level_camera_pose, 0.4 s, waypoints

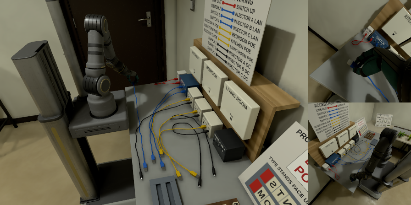R -187 628 1139, -2 99 14, 99 0 16, 9, tips 13 29 104, 21 50 105, 5 51 105. Base. Camera 1455, -4 58 82, 100 7 0
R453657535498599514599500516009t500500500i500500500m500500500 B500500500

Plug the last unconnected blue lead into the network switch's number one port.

R453653535498599514599500516000t502517494i498492496m500492497
